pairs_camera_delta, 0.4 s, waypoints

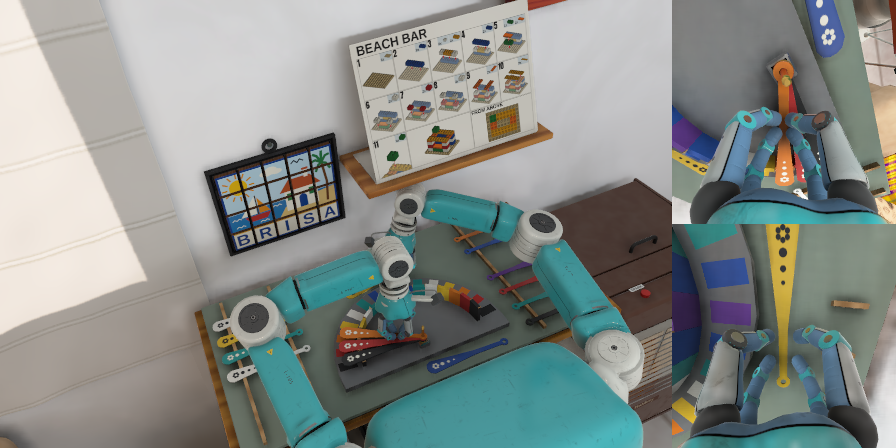R 141 115 1437, -14 81 57, 31 -51 80, 32, tips 0 -23 123, 23 0 123, 0 23 123, -23 0 123. L 135 238 1254, 11 80 59, 58 43 -69, 10, tips 0 11 122, 13 0 122, 0 -12 121, -13 0 122. Base. Camera 1061, -11 -76 -64

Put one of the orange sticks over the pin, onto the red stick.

R: position x=+0 y=+7 z=+4 rotation rx=+3.7 ry=+6.7 rz=-8.4 grip=-1 thumb thumb_x=+0 thumb_y=-1 thumb_z=+0 index index_x=+0 index_y=+0 index_z=+0 middle middle_x=+0 middle_y=+0 middle_z=+0 ring ring_x=+0 ring_y=+0 ring_z=+0 | L: position x=+0 y=+0 z=-1 rotation rx=+0.6 ry=-0.1 rz=+0.2 grip=+25 thumb thumb_x=+0 thumb_y=+12 thumb_z=+2 index index_x=+11 index_y=+0 index_z=+2 middle middle_x=+0 middle_y=-11 middle_z=+2 ring ring_x=-12 ring_y=+0 ring_z=+2 | base forward=+1 left=+0 turn_left=+0.0
